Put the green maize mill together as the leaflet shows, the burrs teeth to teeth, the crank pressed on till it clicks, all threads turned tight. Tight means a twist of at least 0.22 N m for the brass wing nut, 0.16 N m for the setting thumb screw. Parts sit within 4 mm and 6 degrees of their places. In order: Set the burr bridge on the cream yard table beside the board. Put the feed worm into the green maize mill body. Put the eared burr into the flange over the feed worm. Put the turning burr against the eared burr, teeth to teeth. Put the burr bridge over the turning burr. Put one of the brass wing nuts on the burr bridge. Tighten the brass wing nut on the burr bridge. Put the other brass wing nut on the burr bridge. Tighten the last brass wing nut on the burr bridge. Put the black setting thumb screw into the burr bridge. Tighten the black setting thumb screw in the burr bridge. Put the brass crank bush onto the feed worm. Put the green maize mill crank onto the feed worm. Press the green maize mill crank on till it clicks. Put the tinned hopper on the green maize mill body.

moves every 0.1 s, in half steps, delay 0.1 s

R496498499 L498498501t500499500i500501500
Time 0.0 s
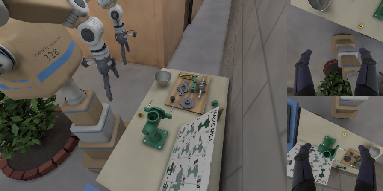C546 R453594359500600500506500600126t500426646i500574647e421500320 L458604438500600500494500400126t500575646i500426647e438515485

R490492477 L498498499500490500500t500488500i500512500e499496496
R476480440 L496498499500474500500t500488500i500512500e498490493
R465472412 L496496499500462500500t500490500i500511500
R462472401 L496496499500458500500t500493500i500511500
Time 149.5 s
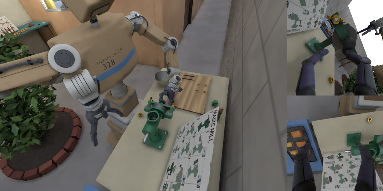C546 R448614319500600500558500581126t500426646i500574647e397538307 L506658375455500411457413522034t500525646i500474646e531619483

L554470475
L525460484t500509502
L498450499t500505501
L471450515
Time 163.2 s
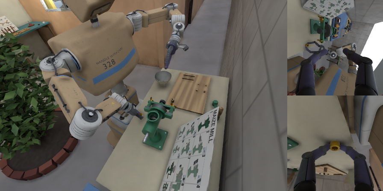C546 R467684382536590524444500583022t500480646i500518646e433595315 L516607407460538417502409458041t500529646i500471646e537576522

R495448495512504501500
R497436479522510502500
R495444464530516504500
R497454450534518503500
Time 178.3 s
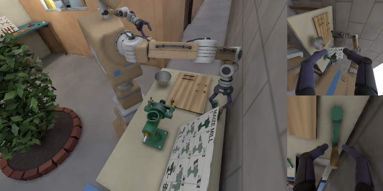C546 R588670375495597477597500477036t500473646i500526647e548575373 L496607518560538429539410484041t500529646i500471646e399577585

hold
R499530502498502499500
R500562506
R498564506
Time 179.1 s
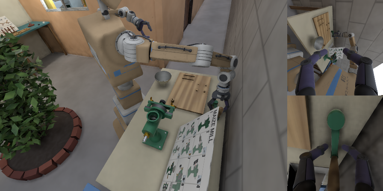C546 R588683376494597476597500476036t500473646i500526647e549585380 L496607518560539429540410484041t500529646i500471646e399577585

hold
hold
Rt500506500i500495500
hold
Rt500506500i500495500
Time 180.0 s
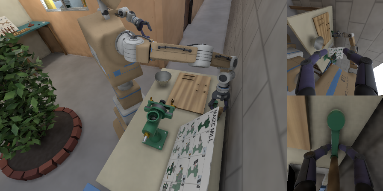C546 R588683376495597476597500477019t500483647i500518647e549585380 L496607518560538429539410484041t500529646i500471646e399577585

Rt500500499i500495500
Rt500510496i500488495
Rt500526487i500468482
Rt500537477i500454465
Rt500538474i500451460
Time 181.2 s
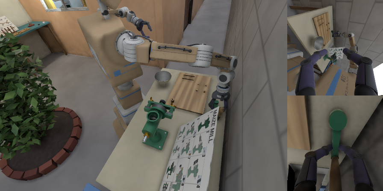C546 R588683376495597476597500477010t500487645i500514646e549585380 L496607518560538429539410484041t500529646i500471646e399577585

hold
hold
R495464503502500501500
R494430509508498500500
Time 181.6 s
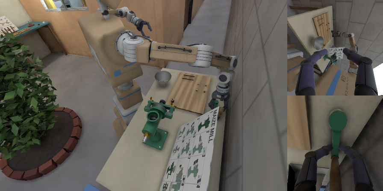C546 R588683376495597476597500477010t500487645i500514646e549584380 L496607518560538429539410484041t500529646i500471646e399577585

R487406526522496504500
R478402546533494507500
R472402561539492508500
R473406565539492508500e485450461
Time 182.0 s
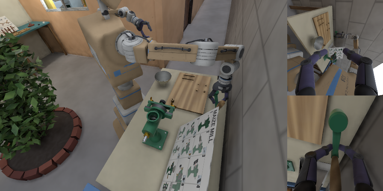C546 R586665383493599492598505480010t500487645i500515646e547574369 L496607518560538429539410484041t500529646i500471646e399577585

R472410569541492511500e489454470
R469410571541492511500e487460478
R469410571543492511500e487466480
R469412571541492509500e488474484
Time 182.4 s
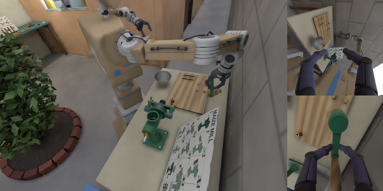C546 R580647398487597519598515489010t500487645i500515646e544565360 L496607518560538429539410484041t500529646i500471646e399577585

R469414571541492509500e489486485
R468414574541492509500i500450458e491488487
R469418572541492509500
R470416575543490509500
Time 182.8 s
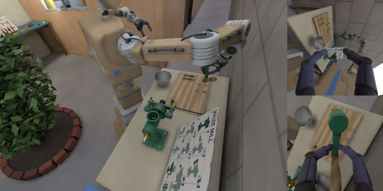C546 R575633411481589541598522498010t500488645i500515646e541561356 L496607518560538429539410484041t500529646i500471646e399577585

R469418572541490509500
R470418575541492509500
R469424572539492510500
R472430567537492510500
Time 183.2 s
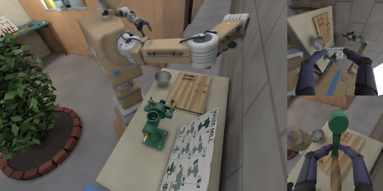C546 R568614428472570565596526512010t500488645i500515646e539562353 L496607518560538429539410484041t500529646i500471646e399577585

R478446552530494506500
R484464537520498503500
R488478524512498503500
R492486514
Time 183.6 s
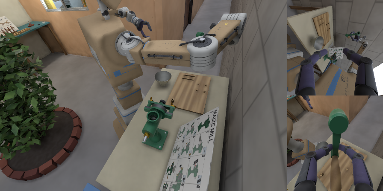C546 R564605438467557575594527520010t500488645i500515646e539564352 L496607518560539429539410484041t500529646i500471646e399577585

R494490507502500501500
R495494503
hold
hold
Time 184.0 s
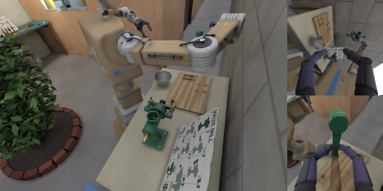C546 R564604440467556576594528521010t500488645i500515646e539564352 L496607518560538429539410484041t500529646i500471646e399577585

hold
hold
hold
R498498499t500535477i500450457
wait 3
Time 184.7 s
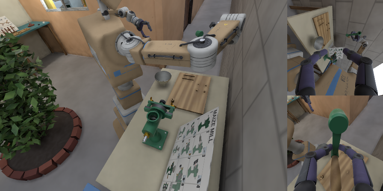C546 R564604440467556576594528521010t500487645i500514646e539565353 L496607518560538429539410484041t500529646i500471646e399577585

B499499498
B498497492
B495494482
R497496497 B492490471
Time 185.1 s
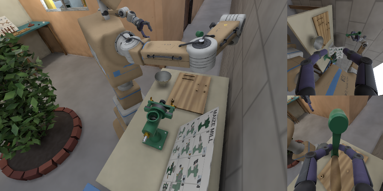C546 R564604437468556576594528520010t500487645i500514646e538565351 L497607517559538429539409484041t500529646i500471646e401577585

B488487460
B486484451
B483481443
B481478434
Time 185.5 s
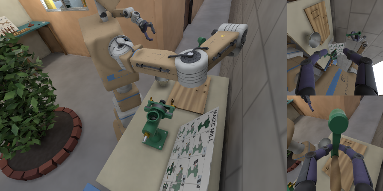C546 R560604415477556580596528508010t500487645i500514646e526565334 L502607502550538422537409479041t500529646i500471646e413577582

B479476427
B477475422
B475474419
B474472415
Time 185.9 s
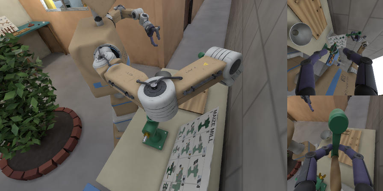C546 R549604382492556583596528491010t500487645i500514646e498565307 L509607478535538415533410473041t500529646i500471646e437577571

B474472413
B475473415
B475472414
Rt500535478i500449456 B476473418
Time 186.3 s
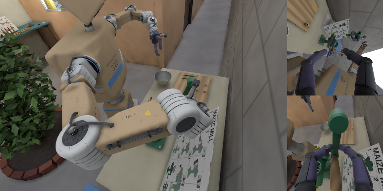C546 R522604338514556582590528466010t500487645i500514646e458565282 L509607441510539408524410465041t500529646i500471646e463577553

B476474421
B478476426
B480478432
B483481441
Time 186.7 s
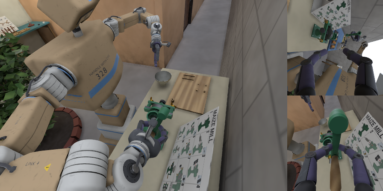C546 R496604311530556577581528449010t500487645i500514646e416565267 L503607415492539408517410461041t500529646i500471646e482577531

B484483448
B487486457
B490489467
B494492477
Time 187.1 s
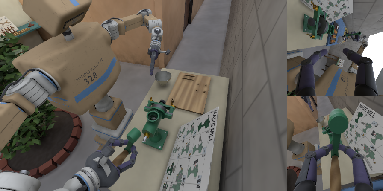C546 R472604295541556572573528437010t500487645i500514646e387565263 L495607396479539410511410459041t500529646i500471646e492577514

B497496488
hold
hold
hold
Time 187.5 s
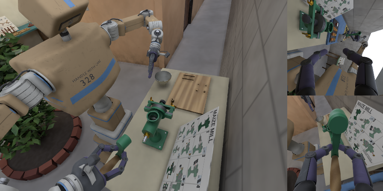C546 R465604291544556570570528434010t500487645i500514646e379565263 L492607391475539411509410458041t500529646i500471646e494577509

hold
hold
hold
R497498503
R495508505499496496500
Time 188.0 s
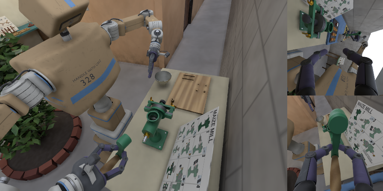C546 R465604291544556570570528434010t500487645i500514646e379565263 L492607391475539411509410458041t500529646i500471646e494577509

R492526508498492491500
R489562512497490487500
R490594514495490486500
R492612516496488484500
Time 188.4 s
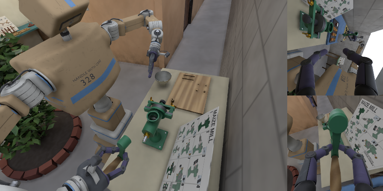C546 R464611292544554572574523437010t500487645i500514646e378568263 L492607391475538411509410458041t500529646i500471646e494577509

R493614519496488484500
R494618521494488484500
R497612526494488484500i500449455
R500612531496488484500e535548507
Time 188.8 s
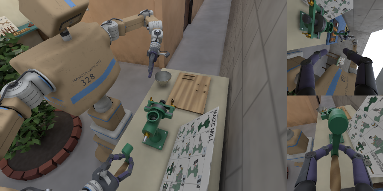C546 R463634296543551574581513443010t500487645i500514646e379577263 L492607391475539411509410458041t500529646i500471646e494577509

R503608536496490484500e539548510
R509594544495490486500
R514578551495490486500
R515546545496494491500
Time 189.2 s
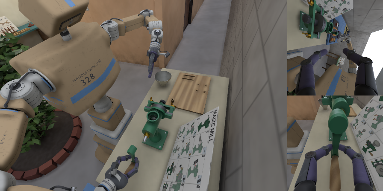C546 R465658304542548577587502451010t500487645i500514646e386587265 L492607391475539411509410458041t500529646i500471646e494577509

R511522536498498493500
R509502527497500497500
R507496520
R505496514
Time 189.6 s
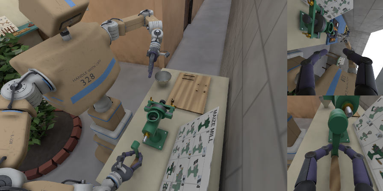C546 R467663311542548577588498453010t500487645i500514646e390592267 L492607391475538411509410458041t500529646i500471646e494577509

hold
R499496504
hold
hold
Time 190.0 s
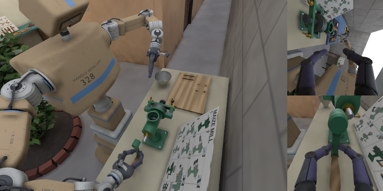C546 R468663312542548577588498453010t500487645i500514646e391593267 L492607391475538411509410458041t500529646i500471646e494577509

hold
hold
hold
R496496499
hold
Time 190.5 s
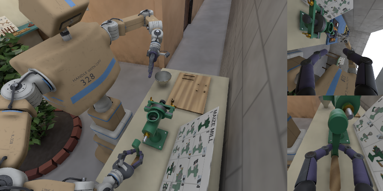C546 R468663312542548577588498453010t500487645i500514646e391593267 L492607391475538411509410458041t500529646i500471646e494577509

R496496499
hold
hold
R525500492512498495500t500535479i500449454
R547504485521496489500
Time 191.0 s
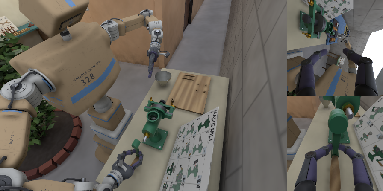C546 R468663312542548577588498453010t500487645i500514646e390592267 L492607391475538411509410458041t500529646i500471646e494577509

R541504494519498492500
R519500505
R503496511
R501496513t500537477i500451456
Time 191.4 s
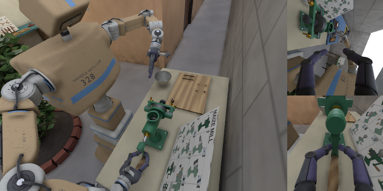C546 R475664311543537582589499454010t500486646i500513645e399598271 L493607391475539411509410458041t500529646i500471646e494577509

R501496511
R505496512
R505496514
R506496518
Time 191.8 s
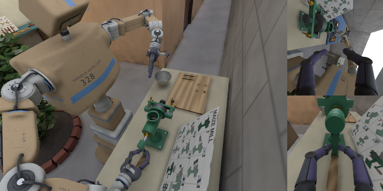C546 R476664313543537582589499454010t500486646i500513645e399599271 L492607391475538411509410458041t500529646i500471646e494577509

R507496520
R507494520
R506494516
R503496513
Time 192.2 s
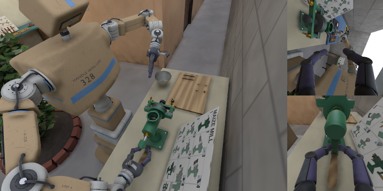C546 R478664317543537582589499454010t500486646i500513645e400600272 L492607391475538411509410458041t500529646i500471646e494577509

R501496511
R500496508t500537476i500452457
hold
hold
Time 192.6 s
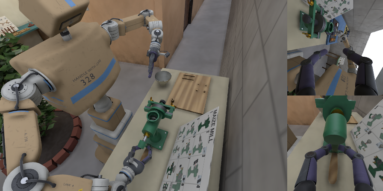C546 R479664319543537582589499454010t500486646i500513645e400600272 L492607391475538411509410458041t500529646i500471646e494577509

hold
R494496490
R489496480
R485496471
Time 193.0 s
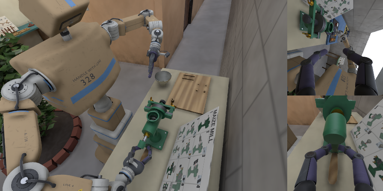C546 R478664318543537582589499454010t500486646i500513645e400600272 L492607392475538411509410458041t500529646i500471646e494577509

R483496471i500452458
R486496474
R488496482
R492496490
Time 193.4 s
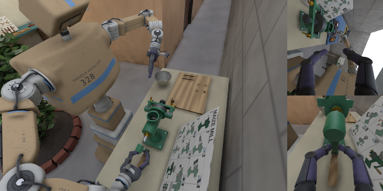C546 R476664312543537582589499454010t500486646i500513645e398599271 L492607391475538411509410458041t500529646i500471646e494577509

R495498495
hold
hold
hold
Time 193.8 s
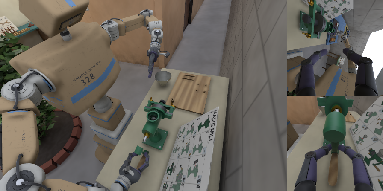C546 R475664311543537582589499454010t500486646i500513645e398599271 L492607391475538411509410458041t500529646i500471646e494577509

R500492500488494507500
R500490500475490516500
R502488499468488521500
R502490501468488521500
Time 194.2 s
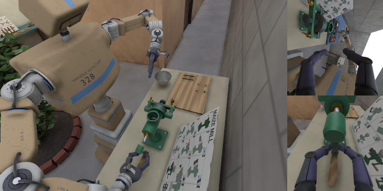C546 R475664310537549579591501458010t500486646i500513645e400595270 L492607391475538411509410458041t500529646i500471646e494577509

R503492505478492515500i500452459
R502494509
hold
R501496504
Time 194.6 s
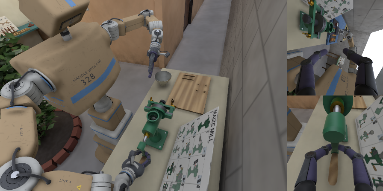C546 R476664311529561574592503461010t500486646i500513645e405588270 L492607392475538411509410458041t500529646i500471646e494577509

R499496502
hold
hold
R498496501496500501500e506490500
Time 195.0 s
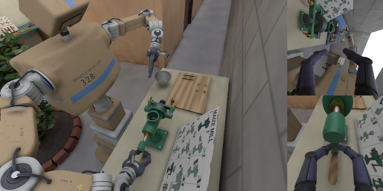C546 R476664311529561574592503462010t500486646i500513645e406588270 L492607392475538411509410458041t500529646i500471646e494577509

R499496504493500502500e508484500
R500494506493500502500
R500494506
R500496506
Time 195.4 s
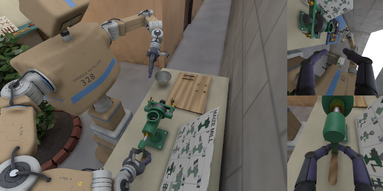C546 R476663312528564572592503461010t500486646i500513645e406586270 L492607392475538411509410458041t500529646i500471646e494577509

R500496508
R502496509
R502496509t500538475i500452460
R502496509
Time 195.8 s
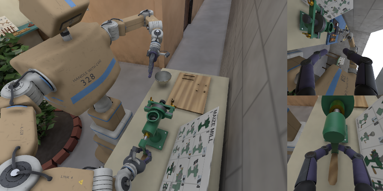C546 R477663314528564572592503462010t500486646i500513645e407586270 L492607392475538411509410458041t500529646i500471646e494577509

R500496508
R500496506
hold
hold
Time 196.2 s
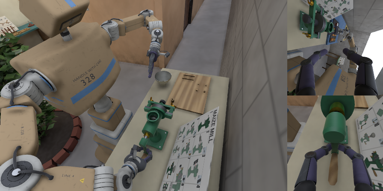C546 R477663315528564572592503462010t500486646i500513645e407586271 L492607392475538411509410458041t500529646i500471646e494577509

hold
R500496506
R503496513
R504496516
R504496516
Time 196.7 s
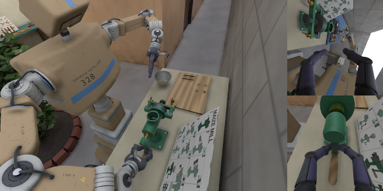C546 R478663316528564572592503461010t500486646i500513645e408586271 L492607392475538411509410458041t500529646i500471646e494577509

R503498511
R502498509
R500496506
hold
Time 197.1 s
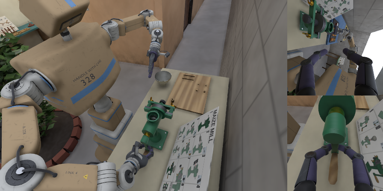C546 R479664318528564572592503461010t500486646i500513645e409587272 L492607392475538411509410458041t500529646i500471646e494577509

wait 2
R499496504t500521490i500471485
Rt500499500i500499500
Rt500498500i500502500
Rt500496500i500503500
Rt500495499i500505500
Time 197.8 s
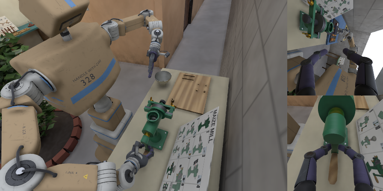C546 R479663319528564572592503461015t500483647i500515646e409587272 L492607391475538411509410458041t500529646i500471646e494577509

Rt500495500i500506501
Rt500497500i500504501
hold
R488490482505500497500
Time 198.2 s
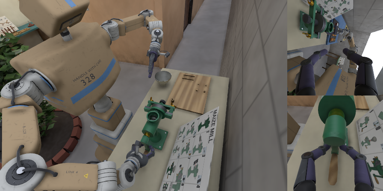C546 R479663319528564572592503462026t500478646i500520646e409587272 L492607392475538411509410458041t500529646i500471646e494577509

R473478452512502493500t500501500
R468456442520506489500
R477428461527508484500
R491422487524506486500
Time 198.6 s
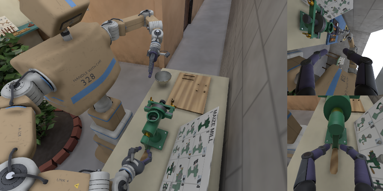C546 R476659312532557575592502460026t500479646i500521646e402586269 L492607392475538411509409458041t500529646i500471646e494577509

R496438499517504490500
R499464502510502494500
hold
R498494501
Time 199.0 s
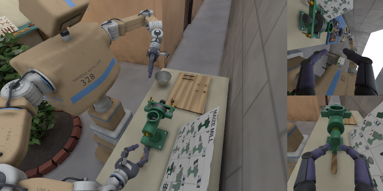C546 R475647310538545581590500457025t500479646i500521646e395586266 L492607392475538411509410458041t500529646i500471646e494577509

hold
hold
R499498502502500499500t500505500i500495500
R501498502504502499500
